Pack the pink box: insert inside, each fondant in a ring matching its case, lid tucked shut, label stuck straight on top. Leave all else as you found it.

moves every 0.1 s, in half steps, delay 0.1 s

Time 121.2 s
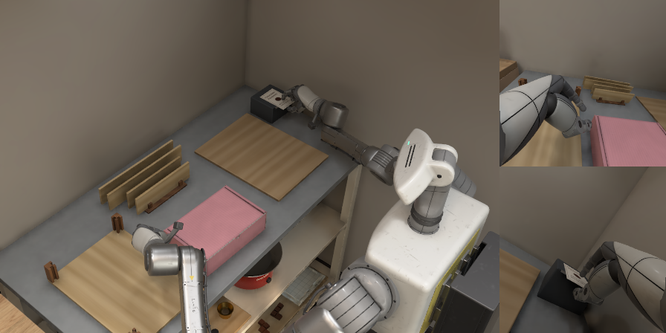C542 R544854730452571552452429552012t515530634i517570636m507547580r489544572e616826615 L449833543532567567590500456010t516468634i517430636m507453580r489457571e489836423

Rt501504500i501493500
Rt501505500
Rt501505500i500495500
Rt501505500i500494500
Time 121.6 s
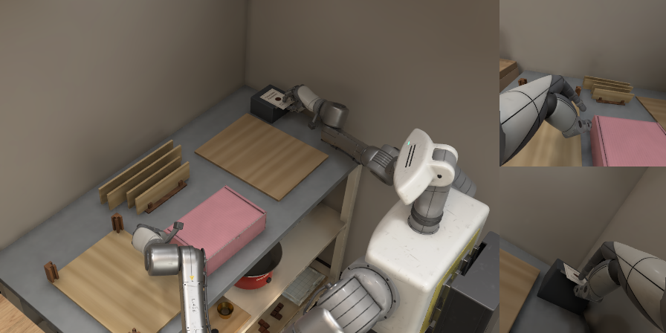C542 R544855730452571552452429552003t516535634i518562636m507547580r489544572e617826615 L449833543532567567590500456010t516468634i517430636m507453580r489457571e489836423

Rt501505500i501494500
Rt501505500i500499500
Rt501506500i500500499
Rt501504499i501493498r500500499
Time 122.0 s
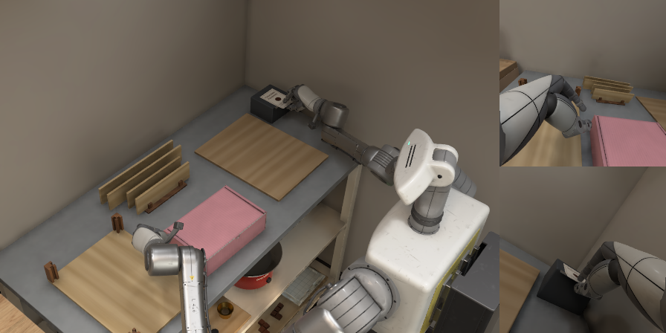C542 R544854730452570552452429552000t516538635i518559637m507547580r489544572e617826615 L449833543532567567590500456010t516468634i517430636m507453580r489457571e489836423

R500500498t501510497i502489497m500500498r500500498
R500496498m500500496r500500497
R501484498t501510497r500500497
R501466496t501509497m500500497r500500497
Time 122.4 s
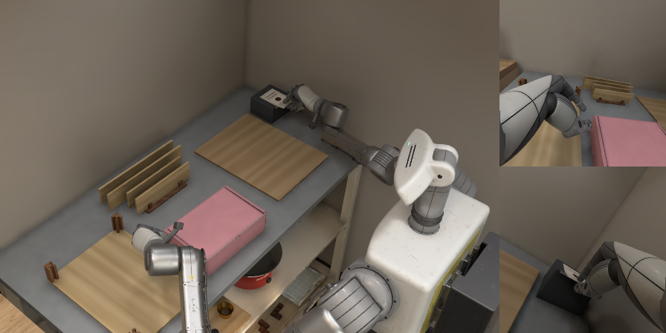C542 R544853730452570552452429552000t517541634i518557636m507547577r489544569e617826615 L449833543532567567590500456010t516468634i517430636m507453580r489457571e489836423

R504444493t500507497i501490496m500500497r500500497
R513426487t500507497i501490496m500500497r500500497
R531418474503500503500t500509497i501491497m500500497r500500497
R544418459507500504500t501512496m500500497r500501497
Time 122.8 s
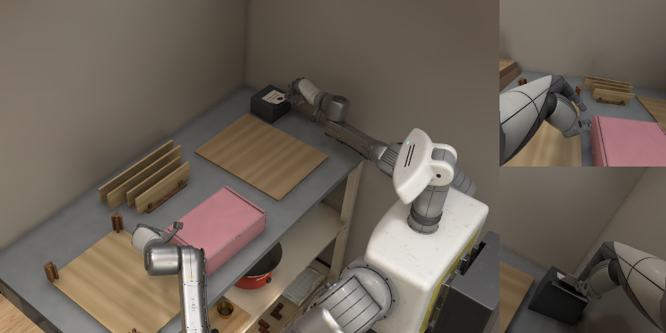C542 R545842729452570552452429552000t517540634i518552635m507547574r489544566e632823619 L449833543532567567590500456010t516468634i517430636m507453580r489457571e489836423

R543430437510498508500t501514496i501492497m500500497r500501497
R530442417510498508500t501513496m500500497
R500464403508498506500t501512496i502490496m500501497r500501498
R471480396507500504500t500510496i502488495r500501498e541514482
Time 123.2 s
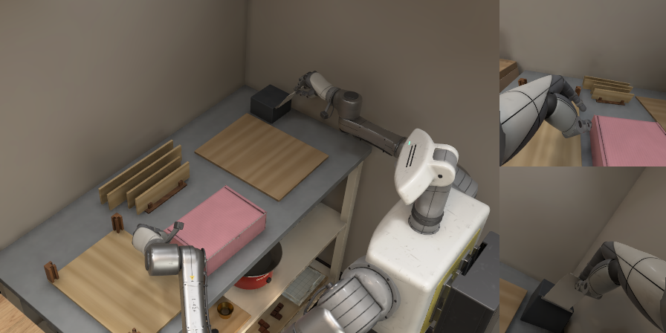C542 R552830716449565556455424547000t517543634i518554635m507547570r489545562e653824616 L449833543532567567590500456010t516468634i517430636m507453580r489457571e489836423

R454494394t500510496m500501498
R450498395503498503500t500510496r500501499
R450498395503498503500t500510497
R450498395503500503500t500510497i502489496
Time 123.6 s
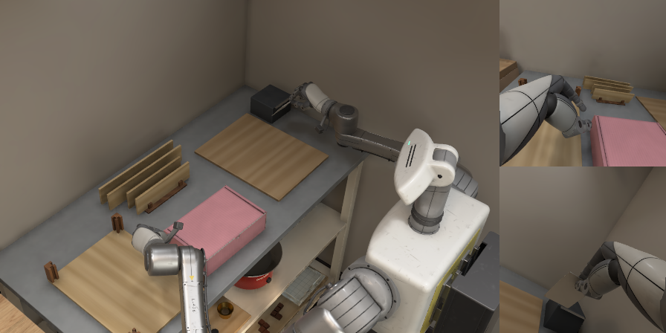C542 R543829695447562558457422545000t517543633i518554635m507549568r489546561e657827613 L449833543532567567590500456010t516468634i517430636m507453580r489457571e489836423

R450498395503500503500t500510497e483524488
R450498395505500503500t500510497e477524489
R450496395t500510496e470528487
R451498397502500501500t500510496e463534482
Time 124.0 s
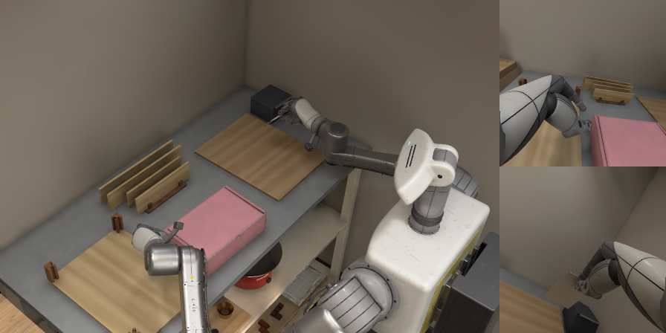C542 R533829673446560560459420543000t517543634i518554635m507549568r489546561e653833610 L449833543532567567590500456010t516468634i517430636m507453580r489457571e489836423

R451498397502500501500t500510496e458536479
R451500397502500501500t500510497e453538476
R450498395503500503500t500510497e448538473
R450498395505500503500t500510497e444538472
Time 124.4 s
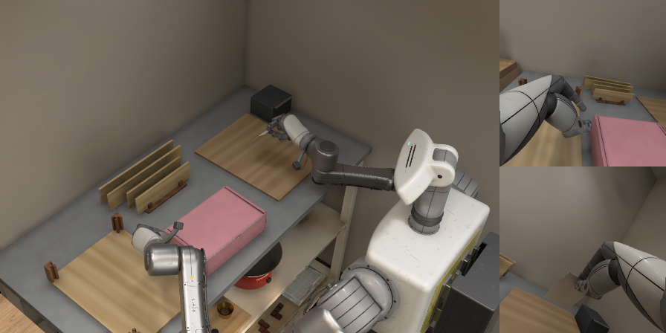C542 R523828653446558561460419542000t517543633i518554635m507549568r489546561e645840605 L449833543532567567590500456010t516468634i517430636m507453580r489457571e489836423

R451498397t500510496
R453498396502498501500t500510496
R453500396t500510496e435534460
R453500396502500501500t500510497e433530458
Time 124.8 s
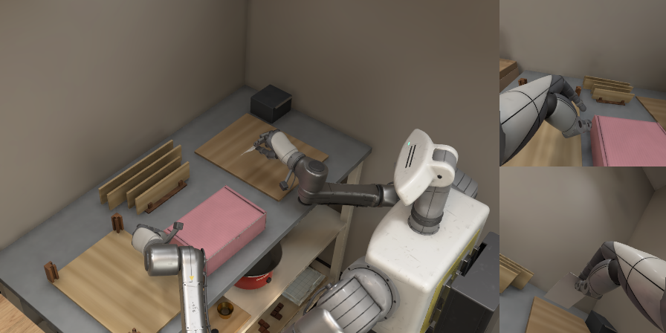C542 R513828631445556562461417540000t517543633i518554635m507549568r489546561e632848597 L449833543532567567590500456010t516468634i517430636m507453580r489457571e489836423

R451502397t500510497e430528455
R451502397t500510497e429526451
R453504398t500510496e430524449
R453504398500500502500t500510496e432520446
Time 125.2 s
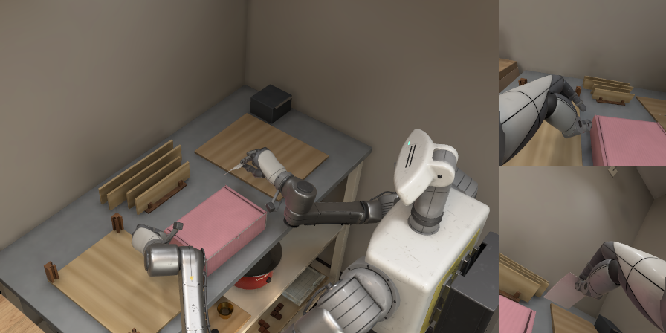C542 R502829610445555563462416539000t517543634i518554635m507549568r489546561e618854587 L449833543532567567590500456010t516468634i517430636m507453580r489457571e489836423

R453506398t500510496e431516444
R453504398t500510497e433512442
R457506405t500510497e440510444
R462504417t500510497
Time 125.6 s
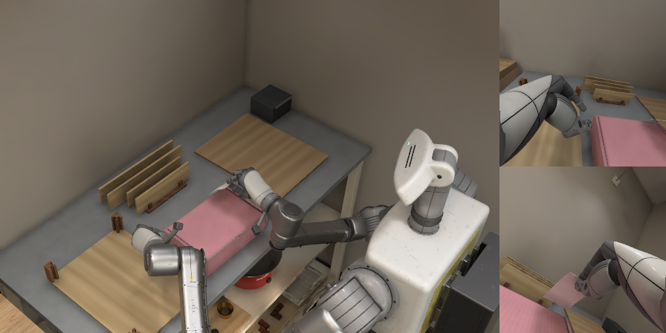C542 R492830589445554563463416539000t517542633i518554635m507549568r489546561e605857575 L449833543532567567590500456010t516468634i517430636m507453580r489457571e489836423

R473504437t500511496
R484500459t500511496
R493500481t500510496
R499498494500498500500t500510496
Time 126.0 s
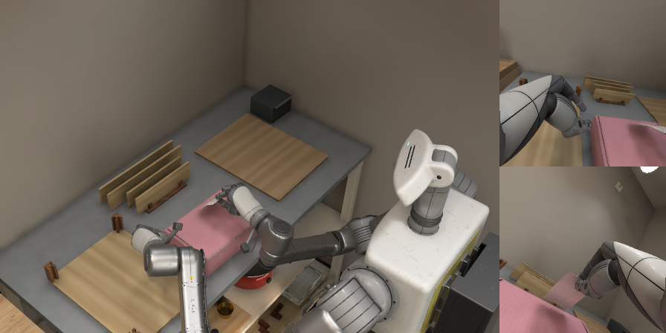C542 R486831577445554563462416539000t517543633i518554635m507549568r489546561e599857568 L449833543532567567590500456010t516468634i517430636m507453580r489457571e489836423

Rt500510497
Rt500510497
Rt500510497
Rt500510496
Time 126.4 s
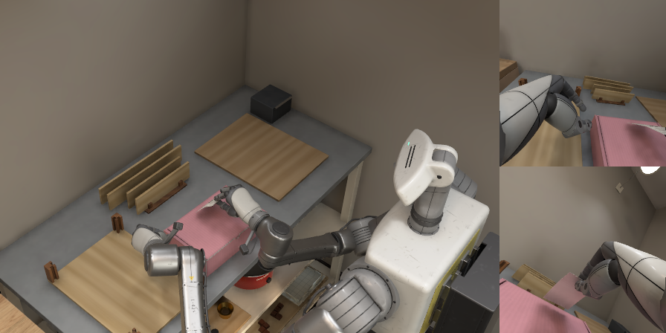C542 R486831577444554563462416539000t517543634i518554635m507549568r489546561e599857568 L449833543532567567590500456010t516468634i517430636m507453580r489457571e489836423

R504498501t500510496
R507500504t500510496
Rt500510497
Rt500510497
